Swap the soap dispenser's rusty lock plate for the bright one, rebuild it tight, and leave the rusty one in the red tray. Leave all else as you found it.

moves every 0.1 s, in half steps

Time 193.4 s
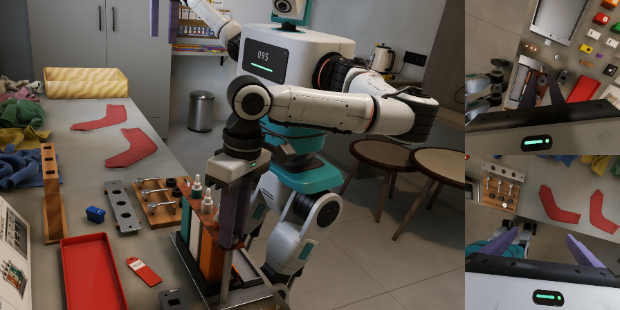C524 R448546567500600500446500584128e457510634 L508608399500600500450500413027e581546417

L500500500500388500500
L500500500500388502500e500496500
L500500500500388502500
L500500500500388500500
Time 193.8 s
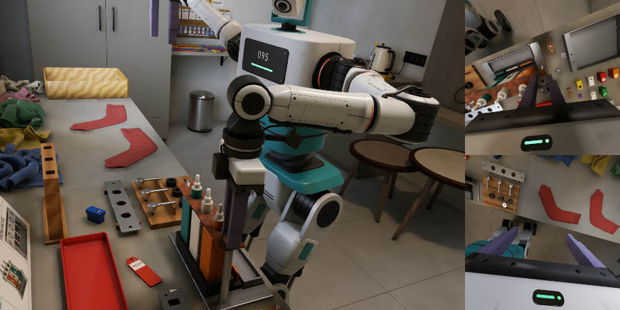C524 R448546567500600500446500584128e457510634 L508608399500600500533500406027e581546417

L500500500500390500500
L500500500500390502500
L500500500500388502500e500496500
L500500500500388500500
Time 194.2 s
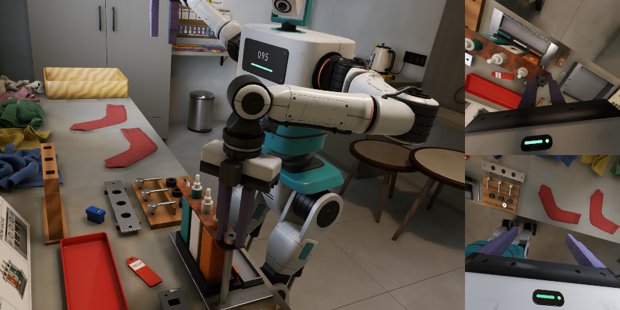C524 R448546567500600500446500584128e457510634 L508608399500600500588500453027e581546417

L500500500502388500500
L500500500500388502500
L500500498500388502500
Re502500500 L500500498500388502500e502494500
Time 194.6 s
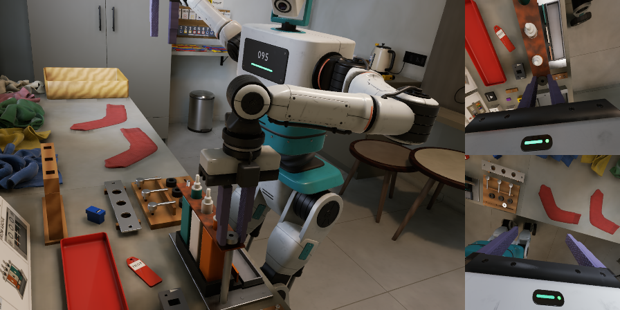C524 R448546567500600500446500584128e457510634 L508608399500600500589500546027e581546417

L500500500500388502500
L500500500500388500500
L500500500500390500500
L500500500500414502500
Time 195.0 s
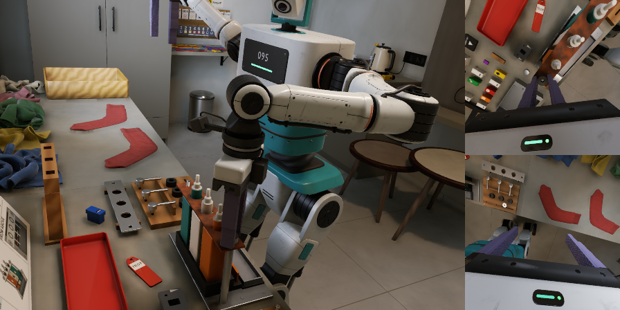C524 R448546567500600500446500584128e457510634 L508608399501600500524500597027e581546417

L500500500500460500500
L500500500500490500500
hold
hold
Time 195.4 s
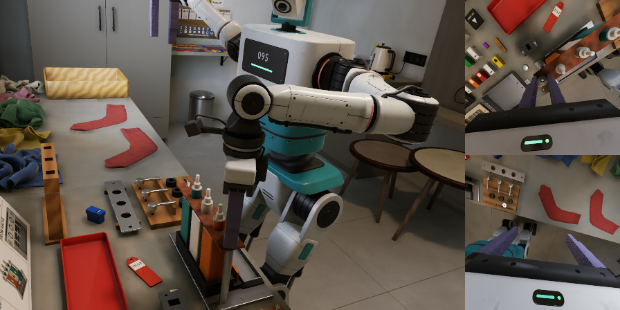C524 R448546567500600500446500584128e457510634 L508608399500600500505500600027e581546417

L500500500500500500510
hold
hold
hold
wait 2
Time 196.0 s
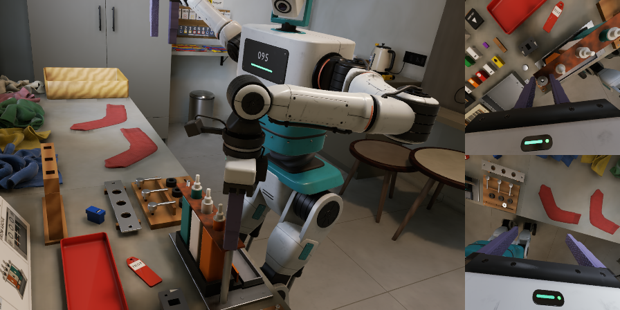C524 R448546567500600500446500584128e457510634 L508608399500600500505500600037e581546417

L500500500500526500500
L500500500500572500500
L500500498500602500500e502496500
Re496504497 L500500498500610500500
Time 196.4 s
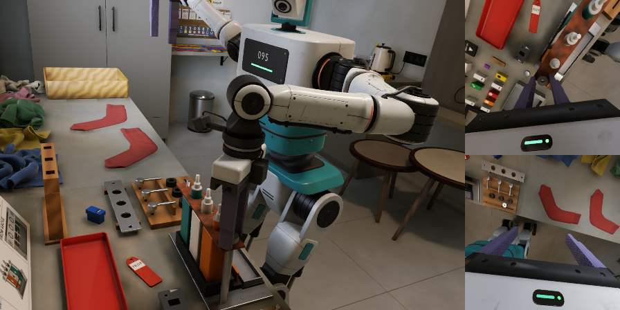C524 R448546567500600500446500584128e457510634 L508608399500600500540500592037e581546417

L500500500500612500500
L500500500498612500500e500498500
L500500500498612500500
L500500500500612500500
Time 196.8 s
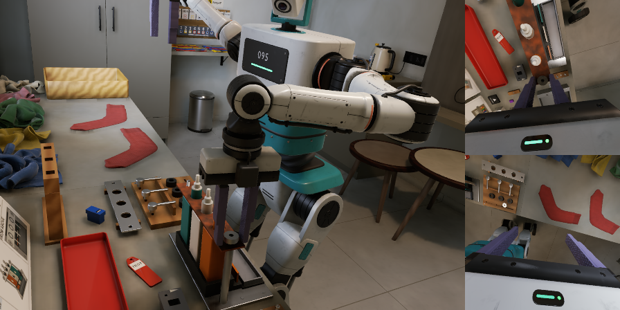C524 R448546567500600500446500584128e457510634 L508608399500600500598500519037e581546417

L500500500500610500500
L500500500500610500500
L500500500500612500500
Re502500500 L500500500500612500500e500494500
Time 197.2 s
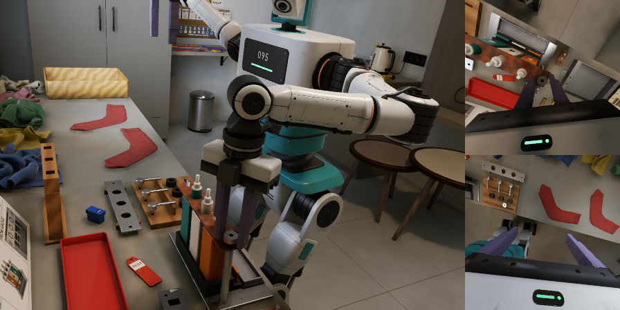C524 R448546567500600500446500584128e457510634 L508608399500600500579500438037e581547417

L500500500500612500500
L500498500500612500500
L500500500500612500500
L500502500500610500500
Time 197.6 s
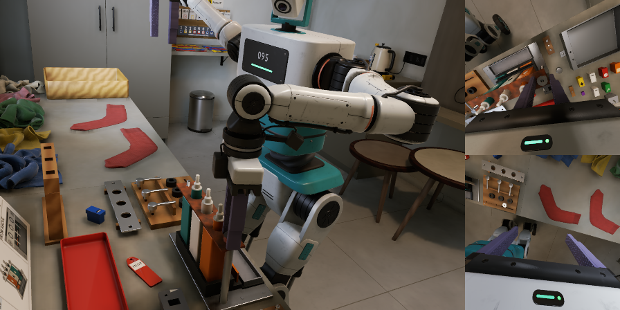C524 R448546567500600500446500584128e457510634 L508608399500600500505500400037e581546417

L500500500498610500500
L500500500498612500500
L500500500500612500500e498496500
L500500500500612498500
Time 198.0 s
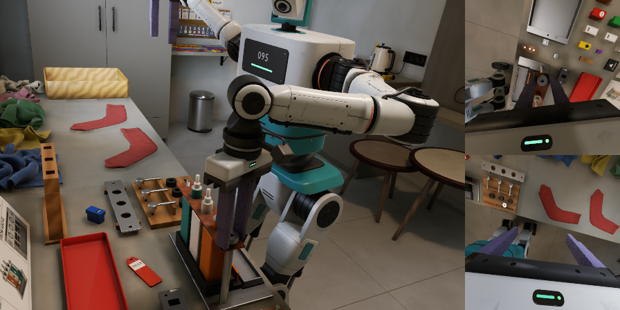C524 R448546567500600500446500584128e457510634 L508608399500600500436500424037e581546417

L500500500500612500500
L500500500500612500500
L500500500500586500500
L500500502500540500500
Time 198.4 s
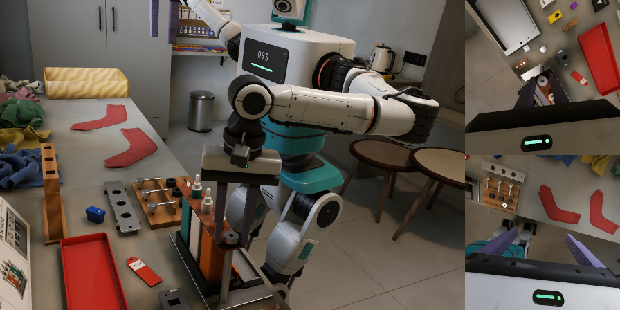C524 R448546567500600500446500584128e457510634 L508608399500600500400500502037e581547417

hold
L500500500
hold
L500500500500500500463
L500500500
hold
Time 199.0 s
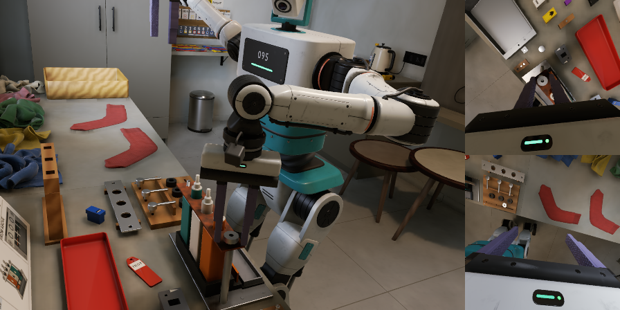C524 R448546567500600500446500584128e457510634 L508608399500600500400500506037e581547417

hold
hold
hold
L500500500500474500500
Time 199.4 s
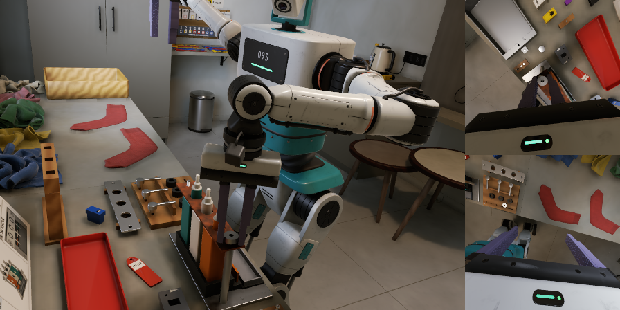C524 R448546567500600500446500584128e457510634 L508608399500600500400500503027e581547417

L500500500500428500500
Re502500500 L500500500500398500500e498494500
L500500500500390500500
L500500500500388500500
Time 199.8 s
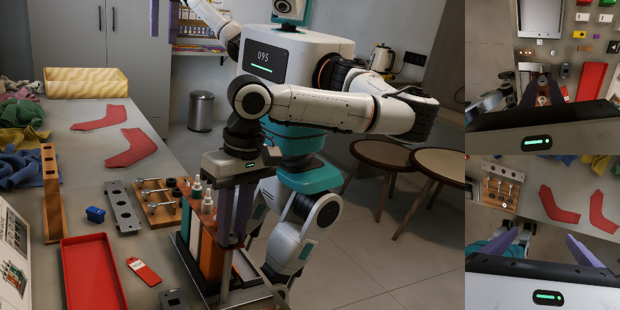C524 R448546567500600500446500584128e457510634 L508608399500600500425500433027e581546417

L500500500500388500500
L500500500502388500500
L500500500502390502500e498496500
L500500500500390500500
